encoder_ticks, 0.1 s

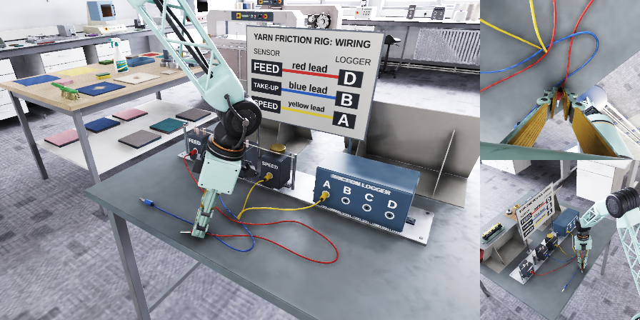R joints 27 36 111 12 50 -160, 605 -229 30, -17 27 -95, -83 -56 -1, 14. Torso joints 52. Camera 149 -687 582, 71 51 -48, 57 -82 -2
2353,2455,3315,2188,2613,227,14,52

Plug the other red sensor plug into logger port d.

2352,2457,3314,2185,2613,231,0,52
